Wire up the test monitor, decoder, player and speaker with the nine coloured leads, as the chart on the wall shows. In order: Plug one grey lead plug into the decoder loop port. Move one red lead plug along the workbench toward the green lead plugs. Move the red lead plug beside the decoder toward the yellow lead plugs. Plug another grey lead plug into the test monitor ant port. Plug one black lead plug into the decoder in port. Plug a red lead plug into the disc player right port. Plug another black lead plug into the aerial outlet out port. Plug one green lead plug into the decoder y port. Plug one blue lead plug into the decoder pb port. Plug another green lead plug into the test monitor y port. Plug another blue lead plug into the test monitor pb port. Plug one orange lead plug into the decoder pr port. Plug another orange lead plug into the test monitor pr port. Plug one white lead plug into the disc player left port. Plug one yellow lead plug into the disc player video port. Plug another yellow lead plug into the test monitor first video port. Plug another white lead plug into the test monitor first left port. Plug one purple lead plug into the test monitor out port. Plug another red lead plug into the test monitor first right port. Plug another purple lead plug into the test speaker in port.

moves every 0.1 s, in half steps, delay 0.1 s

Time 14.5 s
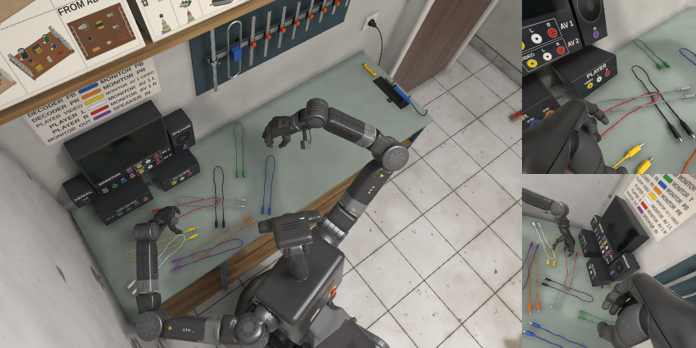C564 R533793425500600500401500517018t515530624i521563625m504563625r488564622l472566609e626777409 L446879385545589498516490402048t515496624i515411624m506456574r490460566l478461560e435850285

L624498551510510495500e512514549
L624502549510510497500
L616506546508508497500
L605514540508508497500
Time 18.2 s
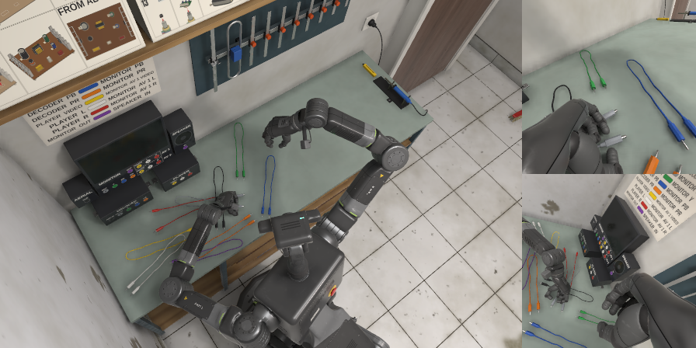C564 R533793425500600500401500517018t515530624i521563625m504563625r488564622l472566609e626777409 L501899409550586498502497400012t517474606i518437608m506457574r490460566l479461560e449865312

L500506496t500498500l500501500
L500508496504500500500m500500501r500500501l500500501
L500508498
L500508498
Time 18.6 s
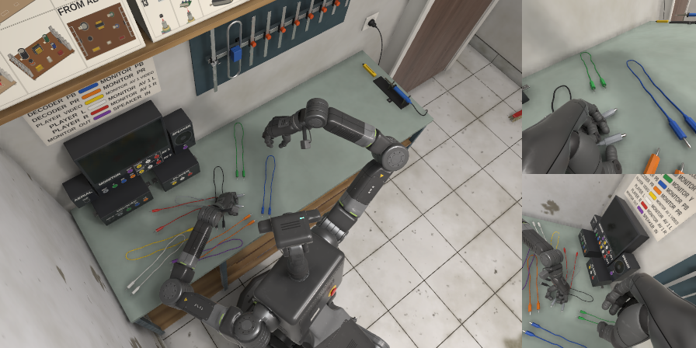C564 R533793425500600500401500517018t515530624i521563625m504563625r488564622l472566609e626777409 L501900409550587501502500400009t517470606i518436608m506457575r490460566l479461560e449867311

L502506498
hold
L502502498t500498500i500503500
Lt500496500i500505500
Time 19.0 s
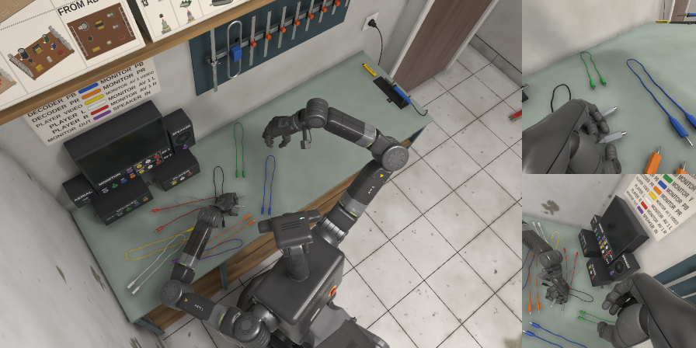C564 R533793425500600500401500517018t515530624i521563625m504563625r488564622l472566609e626777409 L501901409550587502502500400008t517469606i518436608m506457575r490460566l479461560e449867311

hold
Li501505500
Lt500498500i501505500
Lt500501501i499500500
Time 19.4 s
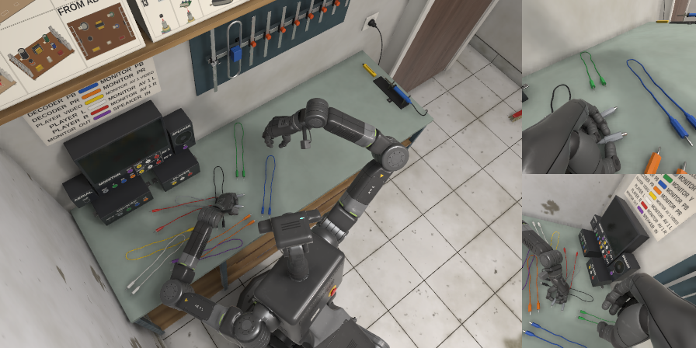C564 R533793425500600500401500517018t515530624i521563625m504563625r488564622l472566609e626777409 L501901409550587502502501400002t518466606i518441608m506457575r490460566l479461560e449867311

Lt500498499i500503498m500500499r500500499l500500499
Lt500494497i501507496m500500497r500500497l501500497
Lt501491496i502510496
L498496496m500500497r500500497l501499497
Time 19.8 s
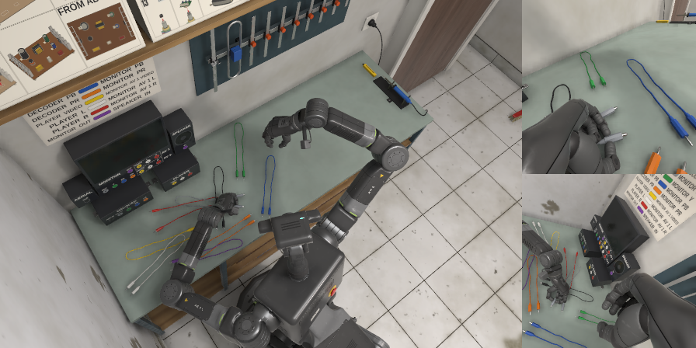C564 R533793425500600500401500517018t515530624i521563625m504563625r488564622l472566609e626777409 L501902409550587502502500400000t518465605i519443607m506457573r490460565l479461559e449867311

L496490496m500500497r500500497l501500497
L494478496i501509495m500500497r500500497
L492468499t500493497i500506497m500500497r500500497l500500498
L490460499t500496498i501504498m500500497r500500497l500500498
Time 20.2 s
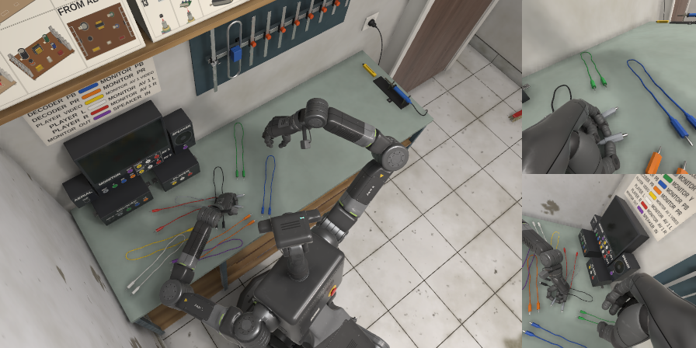C564 R533793425500600500401500517018t515530624i521563625m504563625r488564622l472566609e626777409 L500900409550587501502500400000t518465606i519444608m506457569r490460561l479461555e449867311

L488456499m500500497l500500498e490472503
L490460497m500500497r500499498l500499498
L492470497
L496484496
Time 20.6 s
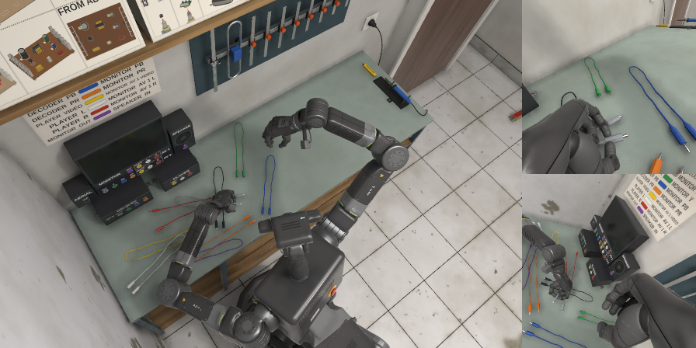C564 R533793425500600500401500517018t515530624i521563625m504563625r488564622l472566609e626777409 L498892409550587502502500400000t517465606i519444608m506456566r490460558l479460553e447862311

Lm500499499r499499499l500499499
hold
hold
L492482501500488500500r500498499
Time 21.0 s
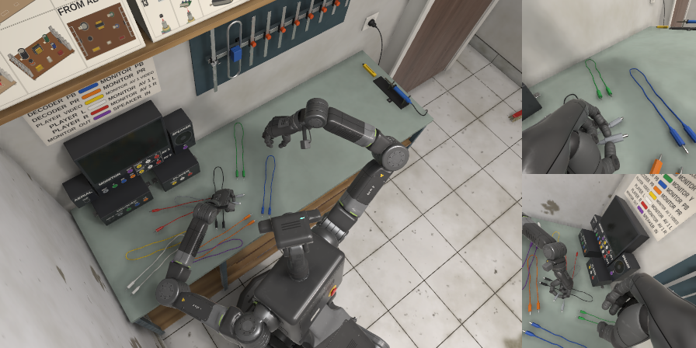C564 R533793425500600500401500517018t515530624i521563625m504563625r488564622l472566609e626777409 L498891409550587501502500400001t517465606i519444608m506456564r490459557l478459552e446861311

L480464501500474500500
L462442501500456500500
L448432498500442500500
L425426495500434500500t501495498
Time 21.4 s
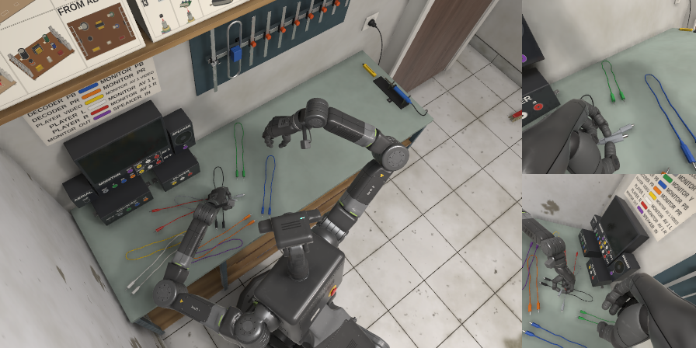C564 R533793425500600500401500517018t515530624i521563625m504563625r488564622l472566609e626777409 L493884410549587511523500403001t517465606i519444608m506456564r490457556l478459551e444859309

L409430491500432500500t501494497i501506497m500500499
L393440484500434500500t501493497
L386448478500438500500t501492496i501507496e480468471
L380456473500440500500t501491496i501508496e480470469
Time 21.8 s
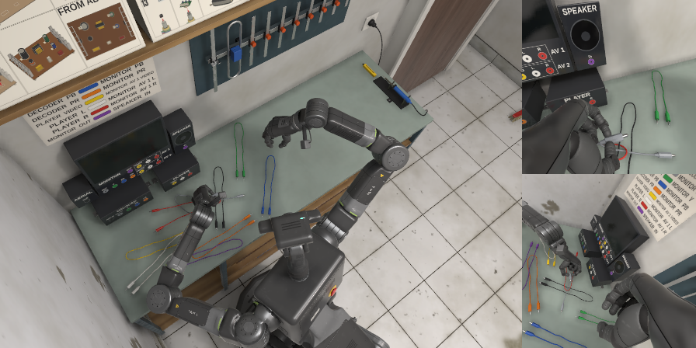C564 R533793425500600500401500517018t515530624i521563625m504563625r488564622l472566609e626777409 L474871409539587531563500422000t518465606i519444608m506456563r490457556l478459551e441853305

L382460471500442500500t501490495i501509495m500499500e484472473
L381470465500442500500e488480475
L379476463500440500500l500499499e490482477
L379492459500440500500e492490479
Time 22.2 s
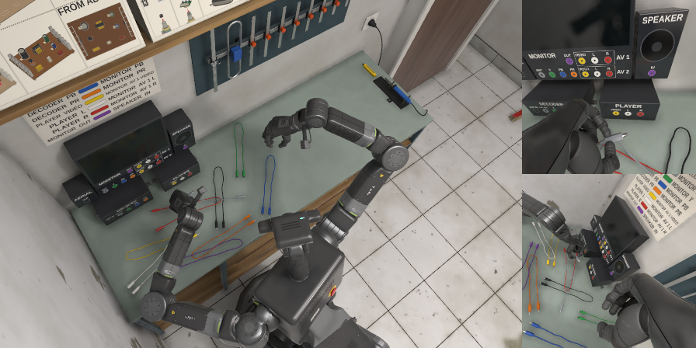C564 R533793425500600500401500517018t515530624i521563625m504563625r488564622l472566609e626777409 L450864404524586544588500452001t518465606i519444608m506455563r490457556l478459551e437848299

L381506459500440500500e495496482
L380524457498440500500t501492497i502508496
L386536456498440500500t501493497i501507496
L392546454498440502500t501492496
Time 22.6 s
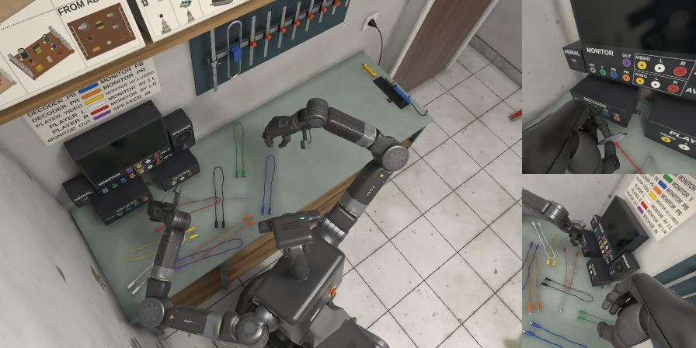C564 R533793425500600500401500517018t515530624i521563625m504563625r488564622l472566609e626777409 L426866396505586550600499491001t518465606i519444608m506455563r490457556l478458551e436847295

L396552452500438502500t501491495i501509495
L398558453500440502500i502509495e505518508
L403560459500442500500e507514516
L418558470500452500500
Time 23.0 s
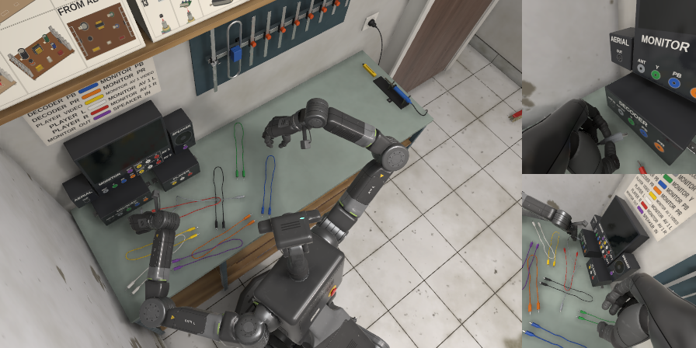C564 R533793425500600500401500517018t515530624i521563625m504563625r488564622l472566609e626777409 L402878387483587547593499535001t518465606i519444608m506455563r490457556l478458551e437851295

L432556481500462500500
L447550494500472502500
L456548503500480502500
L467542512500486500500
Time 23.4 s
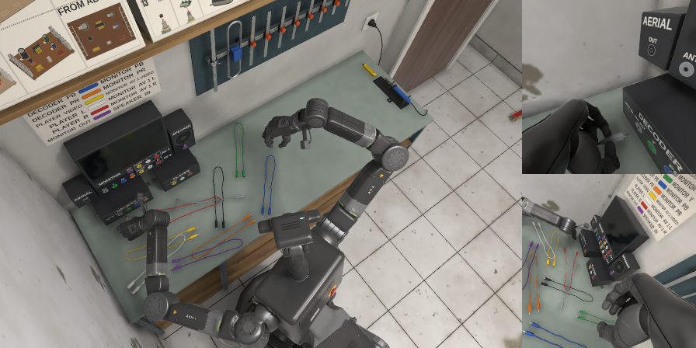C564 R533793425500600500401500517018t515530624i521563625m504563625r488564622l472566609e626777409 L390888384474586543584499554001t518465606i519444608m506455563r490457556l478458551e439854299

L473536516
L485518513
hold
L500498498500500502500t501492496i501508495
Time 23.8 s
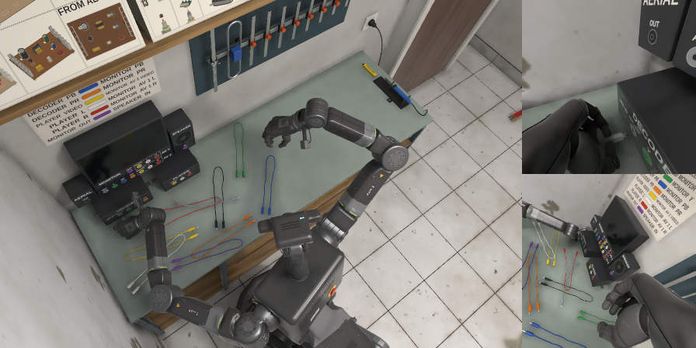C564 R533793425500600500401500517018t515530624i521563625m504563625r488564622l472566609e626777409 L386894387472587541582499557001t518465606i519444608m506455563r490457556l478458551e442856306

Lt501495498i501505497m500500499r500500499
Lt500496499i500504498
Lm500501500r499500500l501501501
Lt500496498r500500501
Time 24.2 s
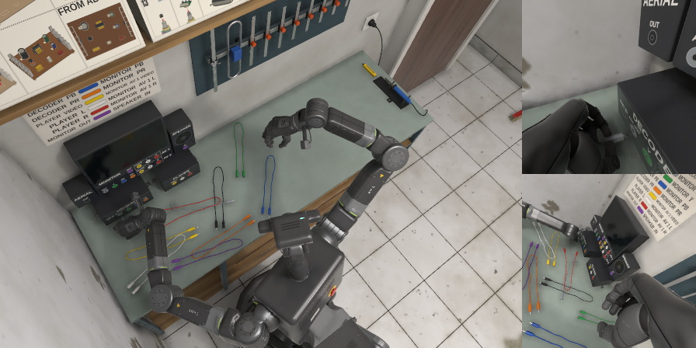C564 R533793425500600500401500517018t515530624i521563625m504563625r488564622l472566609e626777409 L386894387471587541582500557001t518465607i519444608m506455562r490457556l478458550e442856306

L500496500500496500500m500500501
L498496504500492500500
L496496506500490500500
L494496506500490500500
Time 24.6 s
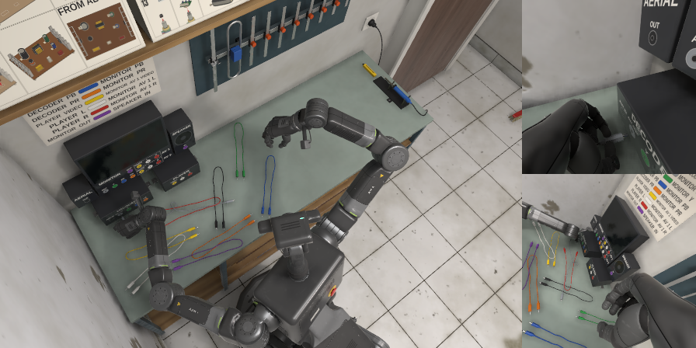C564 R533793425500600500401500517018t515530624i521563625m504563625r488564622l472566609e626777409 L385894388470587540580500561001t518465606i519444608m506455563r490457557l478459551e443855308

L494496504
L494498504
L494498504
L496496506
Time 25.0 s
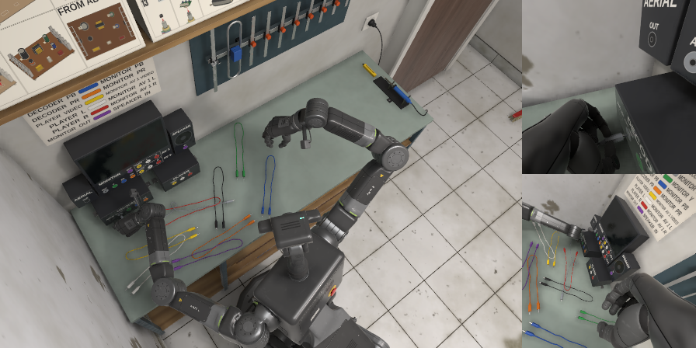C564 R533793425500600500401500517018t515530624i521563625m504563625r488564622l472566609e626777409 L384894389469587539578500563001t518465606i519444608m506455563r490457557l478459551e444855311

L496496504
Lt501495497i501505497
L498498500t501494497i501506497r500500499
Lt502493497i502507496
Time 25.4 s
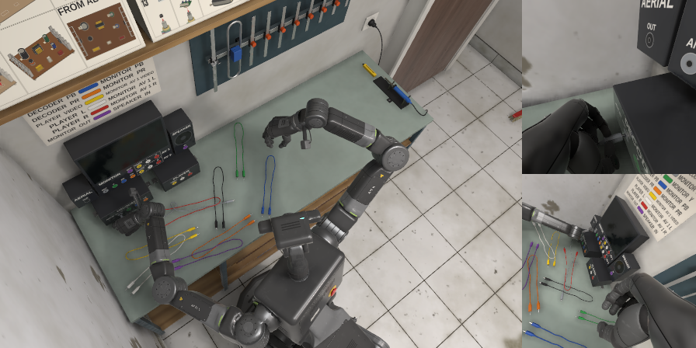C564 R533793425500600500401500517018t515530624i521563625m504563625r488564622l472566609e626777409 L384894390469587539578500563001t517465606i519444608m506455563r490457557l478459551e444854312

Lt502492497i502508496
Lt502489495i502510494
Lt503482490i503516489r500500501
L498496504t503479487i503519486r499500500
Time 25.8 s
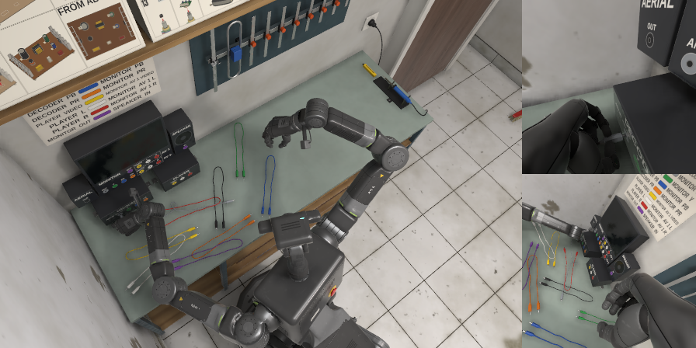C564 R533793425500600500401500517018t515530624i521563625m504563625r488564622l472566609e626777409 L384894390469587539578500563001t517465606i520444608m506455563r490457556l478459551e444854312

L496496506
L495494510r500500499
L495494514
L495494516m500500499l500499499
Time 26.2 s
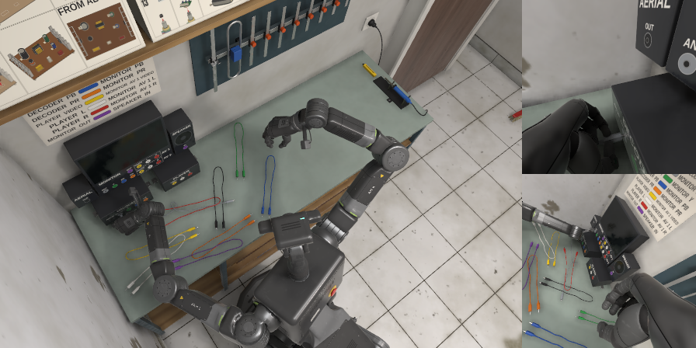C564 R533793425500600500401500517018t515530624i521563625m504563625r488564622l472566609e626777409 L383894391469587538578500563000t516464605i519443608m506455563r490457556l478459551e445854313

L495494516
L495494518
hold
hold
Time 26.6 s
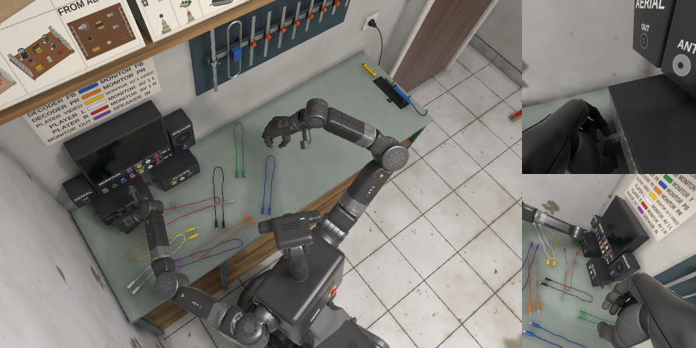C564 R533793425500600500401500517018t515530624i521563625m504563625r488564622l472566609e626777409 L382894392469587538577500563000t516464605i519443608m507455562r490457556l478458551e446853316

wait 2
L500496504500500500500
L502498498t506480489
L502498496
L502498498500500500500t504485492i503516490
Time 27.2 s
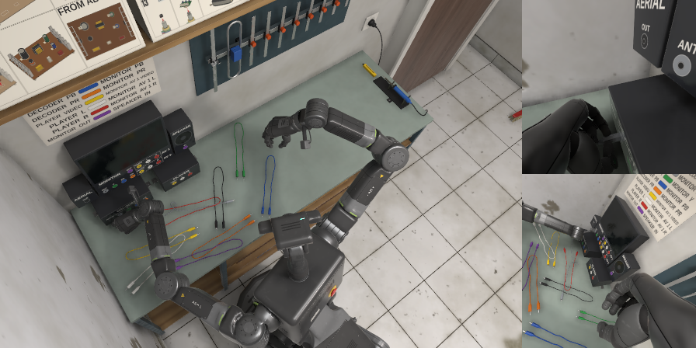C564 R533793425500600500401500517018t515530624i521563625m504563625r488564622l472566609e626777409 L383894392468587538577500563000t516464605i519443608m507455562r490457556l478458551e446853315

Lt501495497i501506497
L502498500t499500500i500499500
Lt499501500
Lt499502500i499498500
Lt500503501i500498500
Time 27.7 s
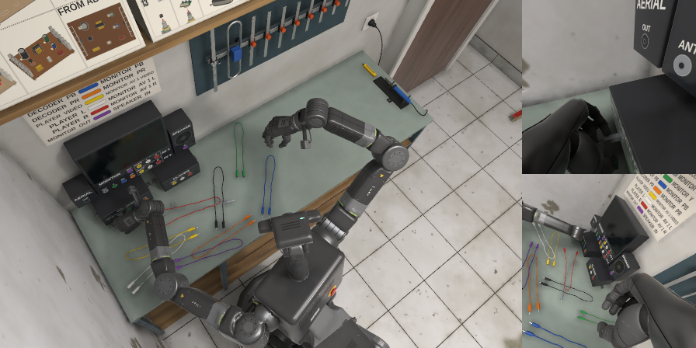C564 R533793425500600500401500517018t515530624i521563625m504563625r488564622l472566609e626777409 L383894392468587538577500564002t516465606i519441608m507455562r490457556l478458551e446853315

Lt500506500i499494500m500501502r500501502l500501501
Lt501506501i499492499m500501506r500503503l501503503
Lt501503500i499494500r500502506l500501504
Lt501501500i500498500m500500506r500501504l501502504
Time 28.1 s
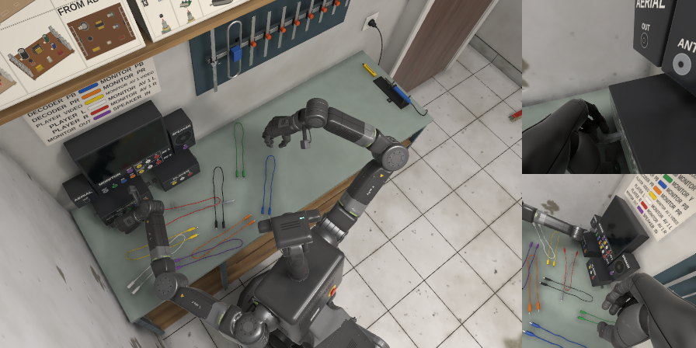C564 R533793425500600500401500517018t515530624i521563625m504563625r488564622l472566609e626777409 L383894392468587538577500564011t516471606i517435608m507456566r490459558l478460553e446854315

Lm500500506l501501505
Li500501500r500500502
Lm500500503r500500502l500499503
Lr500500502l500500502
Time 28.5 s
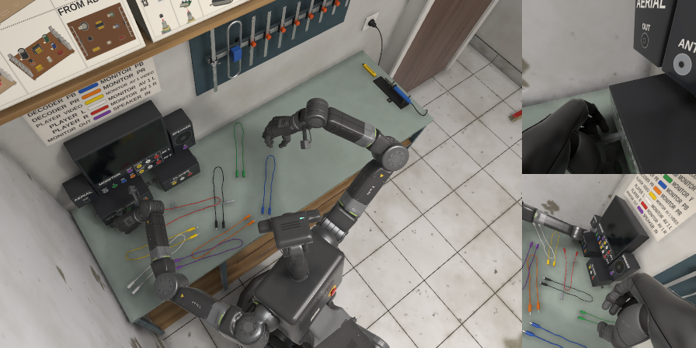C564 R533793425500600500401500517018t515530624i521563625m504563625r488564622l472566609e626777409 L383894392468587538577500564012t517472606i517434608m507456573r490460563l479461558e446854315

Lr500500502
Lr500500502
Rt500499501i500502501 Lr500500502
Rt500490502i499513503m500493494r500496497l501499500
Rt500475502i497528502m501481476r501482484l504487494
Rt500465499i495535498m502481460r502477466l507475479
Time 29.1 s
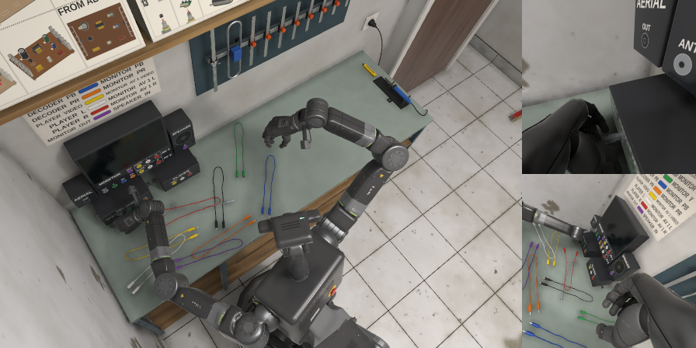C564 R533793425500600500401500517031t515520626i520577628m504553616r488556616l474562608e626777409 L383894392468587538577500564012t517472606i517434608m507456574r490460566l479461559e446854315

Rt500468497i495528496m502490460r503483453l506474460
Rm501498478r501494465l503488460
Ri499506498m500499492r500500484l500498476
Rm500501496r500499496
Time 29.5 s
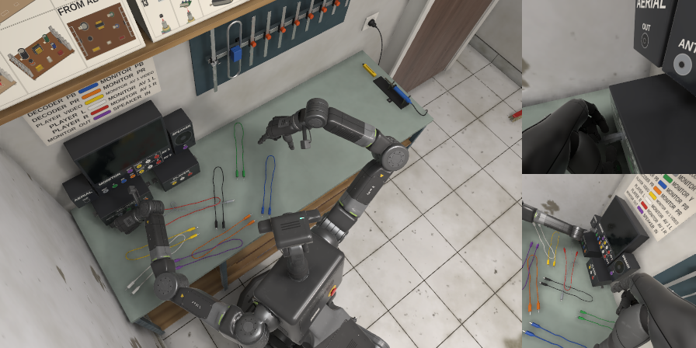C564 R533793425500600500401500517069t515489623i515605624m506543578r490539571l479538566e626777409 L383894392468587538577500564012t517472606i517434608m507456574r490460566l479461559e446854315

Rm500501496r500500498l500500498
Rl500500498
hold
Rr500501499
Rl500501499 L502486496
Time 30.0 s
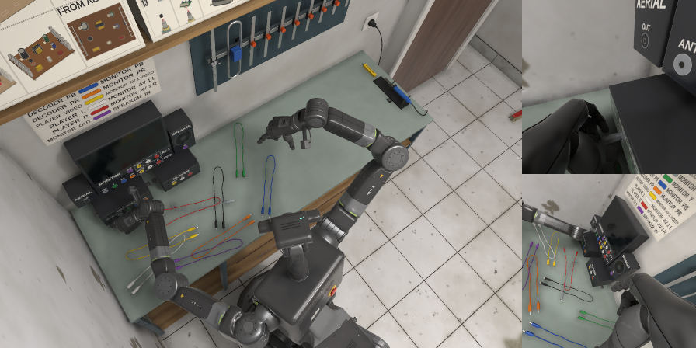C564 R533793425500600500401500517072t515488623i515606624m506543574r490539568l479538561e626777409 L383894392468587538577500564012t517472606i517434608m507456574r490460566l479461559e446854315

Rr500501499 L505470492e489484491
Rr500501499 L513458481
L520458466
L536452449500504500500
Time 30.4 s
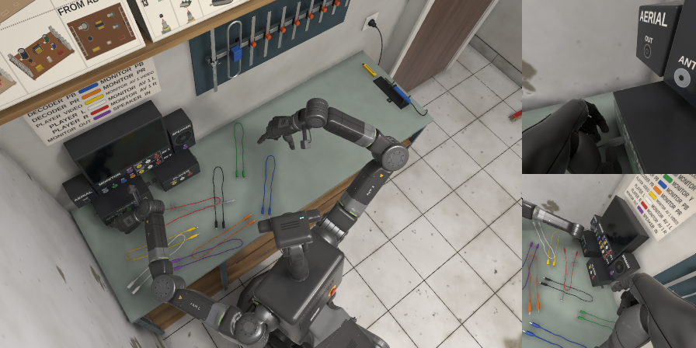C564 R533793425500600500401500517072t515488623i515606624m506543574r490540566l478539560e626777409 L385888389468587538577500564012t517472606i517434608m507456574r490460566l479461559e443851311

L553444436498508498500t500499500i500501500
L570426443496522496500i500502499
L580408464489540493500i500501500e473466436
L583396488485556491500t501498499i501502499e479450455
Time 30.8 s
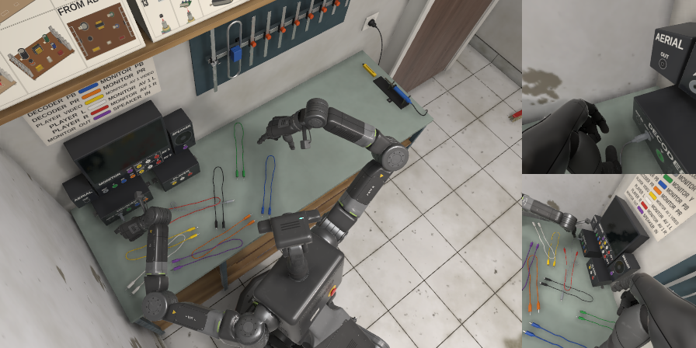C564 R533793425500600500401500517072t515488623i515606624m506543574r490540566l478539560e626777409 L395877379473588539583501556010t517471606i518435607m507456574r490460566l479461559e438851299

L585390504483564491500t501494498i501506498m500500498r500500498l500499498e484442475
L585390512481568493500t500501500i500501500m499500500r500500499l500500499e489444489
L583390512482568495500t500501501m500500501r500500501l500500501e492442499
L585388510482570497500r500500501e494438504
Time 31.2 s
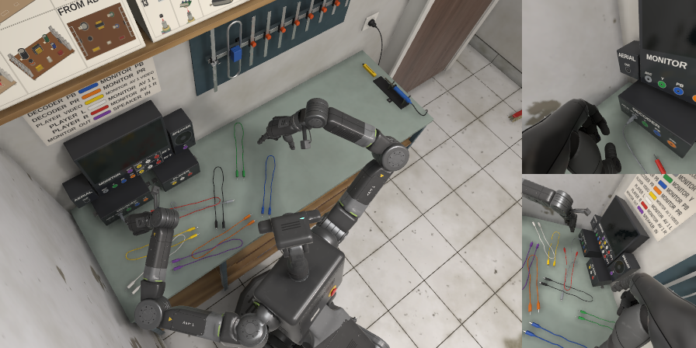C564 R533793425500600500401500517072t515488623i515606624m506543574r490540566l478539560e626777409 L412857380493593536598501517007t518469605i518438607m506456573r490460565l478461558e435841293

L587388506482568499500m500500501e499436508
L586390502482568501500
L586388502482568503500
L586390500482568505500e509422511
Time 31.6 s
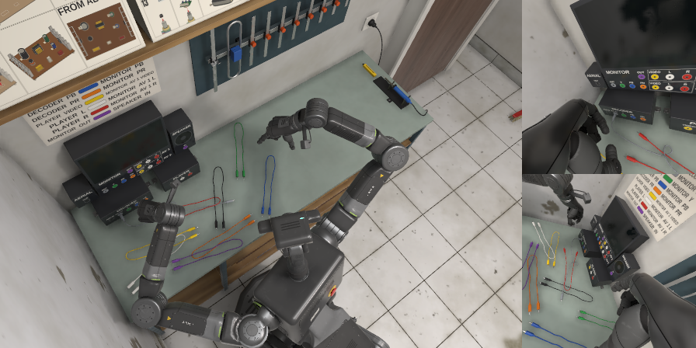C564 R533793425500600500401500517072t515488623i515606624m506543574r490540566l478539560e626777409 L429836381507597524596501472008t518470606i518437607m506456574r490460566l478461560e434829294

L584392498483568509500e515410513
L584388496485568511500e520400505
L584390494487568511500e525412510
L582392492489566511500e527426518
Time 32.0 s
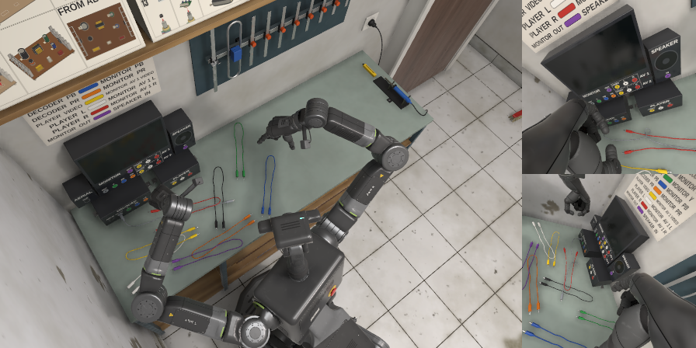C564 R533793425500600500401500517072t515488623i515606624m506543574r490540566l478539560e626777409 L446815380508599509574500432008t518470606i518437607m506456574r490460566l478461560e437812297

L576400492491562513500e531430516
L564414493493554511500e531434510
L550434492495542508500
L530462494498524504500
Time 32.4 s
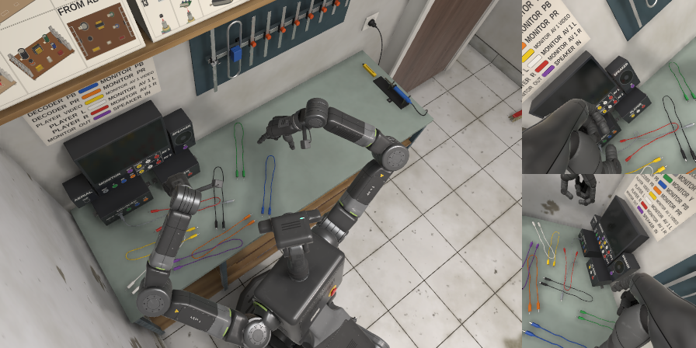C564 R533793425500600500401500517072t515488623i515606624m506543574r490540566l478539560e626777409 L460797379502600500541500409008t518470606i518437607m506456574r490460566l478461560e443797299

L512480495500510502500
hold
hold
hold
hold
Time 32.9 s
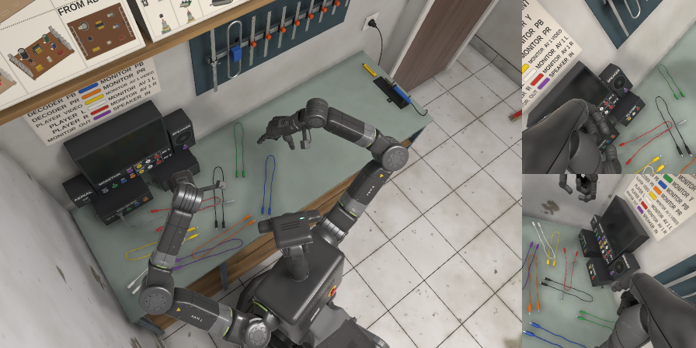C564 R533793425500600500401500517072t515488623i515606624m506543574r490540566l478539560e626777409 L462793379500600500535500406008t518470606i518437607m506456574r490460566l478461560e445794300

hold
hold
L498500496
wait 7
R502498500500502502500
R503498508502502504500
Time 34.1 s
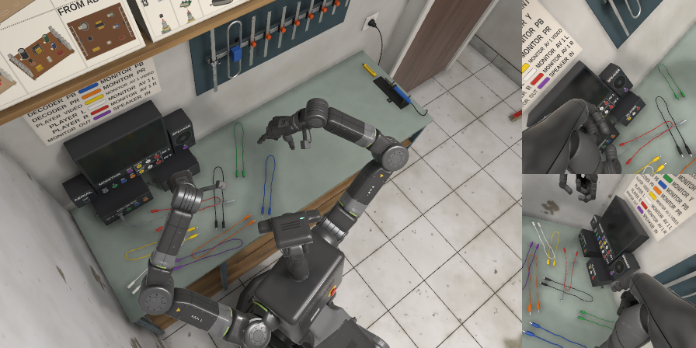C564 R533793425500600500401500517072t515488623i515606624m506543574r490540566l478539560e626777409 L462794379500600500535500406008t518470606i518437607m506456574r490460566l478461560e445795300

R505498516504504506500
R508500525507504510500
R511500535509506511500e520520505
R513502545511508515500e525526506
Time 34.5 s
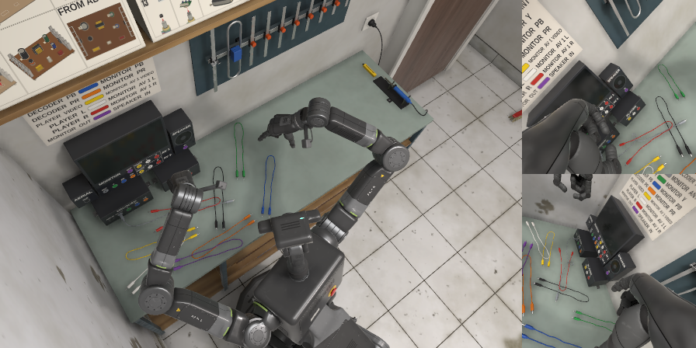C564 R534793429497600502402496519072t515488623i515606624m506543574r490540566l478539560e628780410 L462794379500600500535500406008t518470606i518437607m506456574r490460566l478461560e445795300

R514500551513510517500
R514504557516510521500
R515506563518510523500
R515508569518510523500
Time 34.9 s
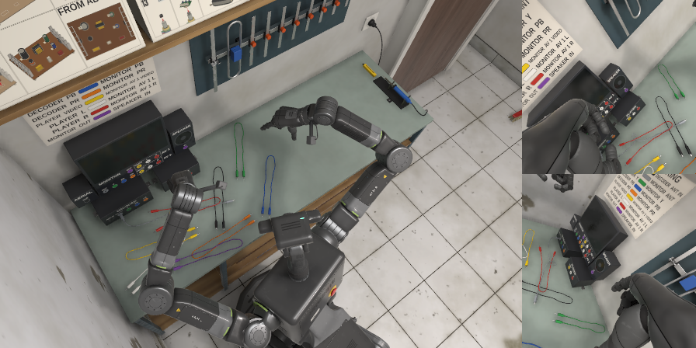C564 R536794439486598511404483524072t515488623i515606624m506543574r490540566l478539560e633786412 L462794379500600500535500406008t518470606i518437607m506456574r490460566l478461560e444794300

R513506571520510525500e525560518
R509508572524510526500e524566520
R503510570526508528500e520574525
R497512566528506528500e514584529
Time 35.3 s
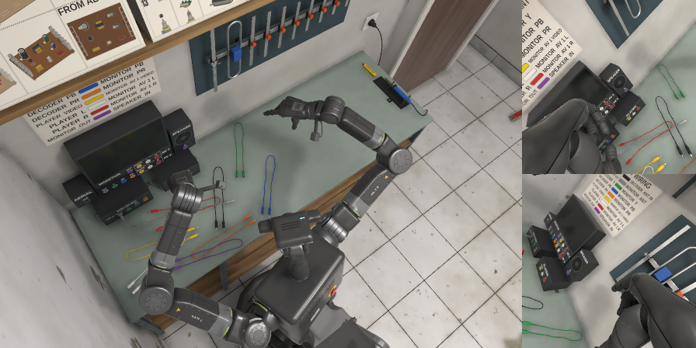C564 R538796454471592525410465526072t515488623i515606624m506543574r490540566l478539560e638798416 L462794379500600500535500406008t518470606i518437607m506456574r490460566l478461560e444795300

R488518561530502528500e503590534
R476528550532500524500e493594537
R461540537531496518500e481596540
R445556520531494510500e467596543
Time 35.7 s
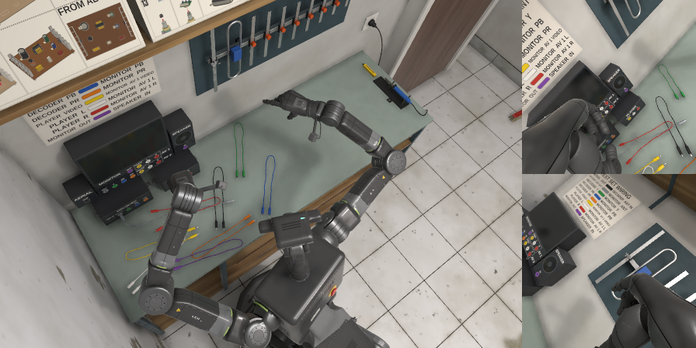C564 R535799467456579542419444519072t515488623i515606624m506543574r490540566l478539560e639815422 L462794379500600500535500406008t518470606i518437607m506456574r490460566l478461560e444794300

R430570501530490504500e455596543
R414574482534488499500e441596542
R401562463538484499500e429590541
R394542454544482503500e422580536
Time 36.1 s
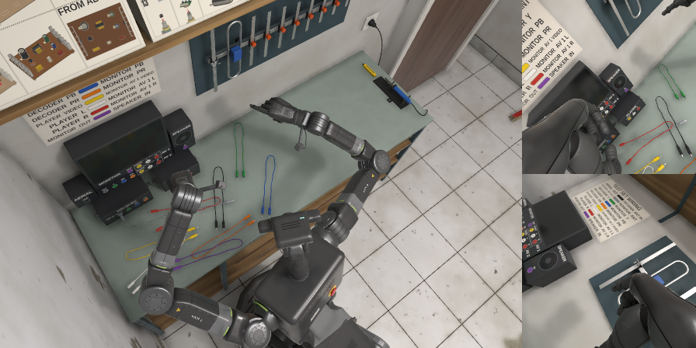C564 R522812470449567554421439502072t515488623i515606624m506543574r490540566l478539560e631833430 L462794379500600500535500406008t518470606i518437607m506456574r490460566l478461560e444795300

R394512456551484508500e418566532
R403484463559486516500e420554524 L502498496
R410462471566490521500e421544522
R418444472572492523500e425534518
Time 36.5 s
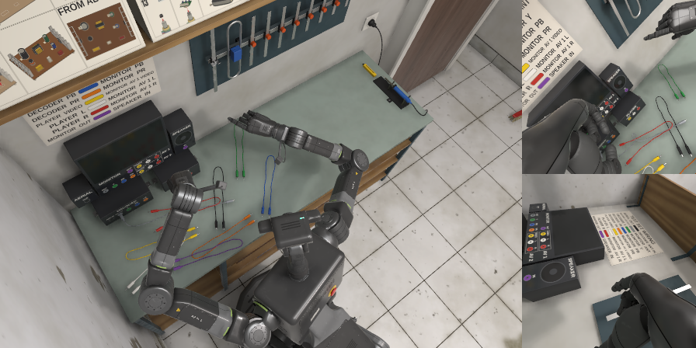C564 R501815463441544567425440473072t515488623i515606624m506543574r490540566l478539560e615847437 L462794379500600500535500406008t518470606i518437607m506456574r490460566l478461560e444795300

R419438466578494522500e423526516
R420434452584494522500e423518512
R421438434588492522500e423512510
R423444413592490519500e420508508
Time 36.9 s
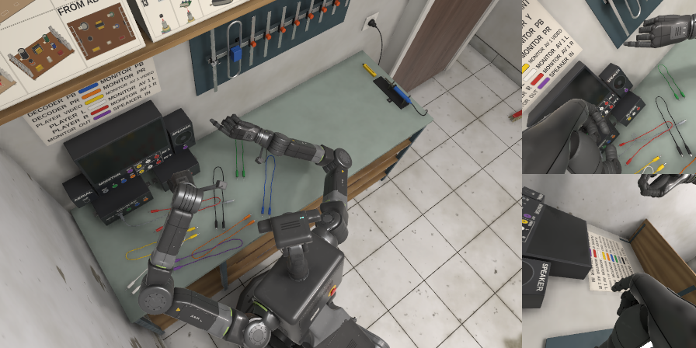C564 R485803457434498575435451441072t515488623i515606624m506543574r490540566l478539560e600852440 L462794379500600500535500406008t518470606i518437607m506456574r490460566l478461560e445794300

R424454395596490517500e418504506
R423464375600490517500e416496502
R425480357601488515500
R428498345601486513500
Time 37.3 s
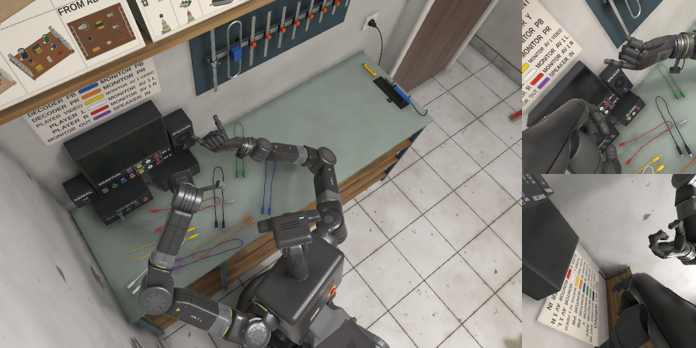C564 R468791433433443548444496417072t515488623i515606624m506543574r490540566l478539560e581852441 L462794379500600500535500406008t518470606i518437607m506456574r490460566l478461560e445794300

R432516339603484512500
R436534336603484512500e419478492
R442554340605484510500e421476488
R449574347605484508500e425472486
